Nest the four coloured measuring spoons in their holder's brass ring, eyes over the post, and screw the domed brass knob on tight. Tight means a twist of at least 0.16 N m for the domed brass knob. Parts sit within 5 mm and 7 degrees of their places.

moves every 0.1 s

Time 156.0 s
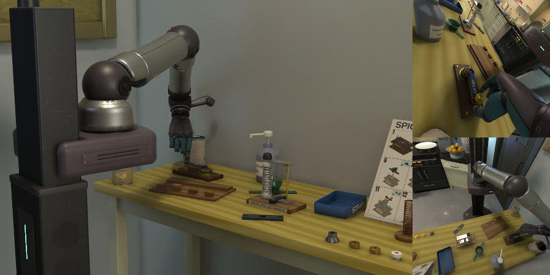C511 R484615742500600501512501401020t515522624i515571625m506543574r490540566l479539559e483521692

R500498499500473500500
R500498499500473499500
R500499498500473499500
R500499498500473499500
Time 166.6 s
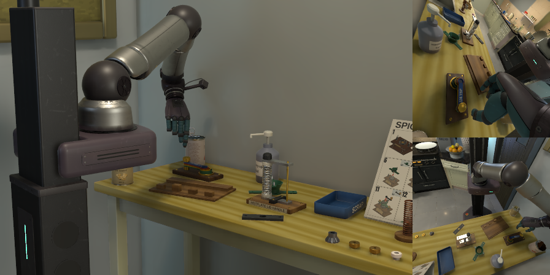C511 R481600735501600501520500402032t515514624i515580625m507543574r490540566l479539559e484507685

R496491488
R498495493
hold
hold
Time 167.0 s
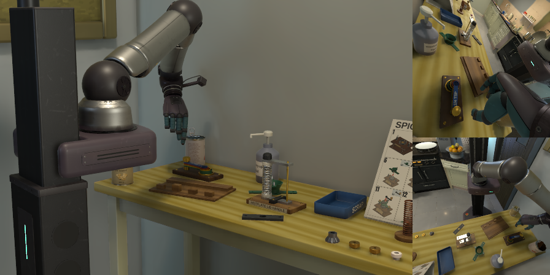C511 R480598732501600500520500402032t515514624i515580625m507543574r490540566l479539559e485504683

hold
hold
hold
hold
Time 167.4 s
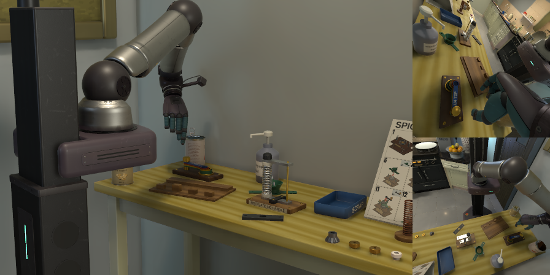C511 R480598732500600500520500402032t515514624i515580625m507543574r490540566l479539559e485504683

hold
hold
hold
hold
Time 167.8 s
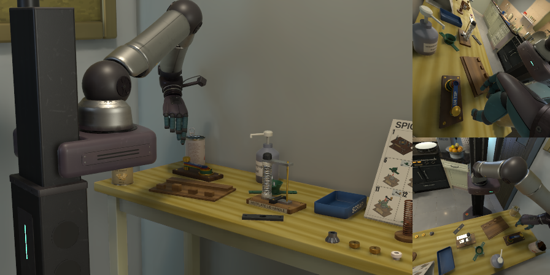C511 R480598732500600500520500402032t515514624i515580625m507543574r490540566l479539559e485504683

done
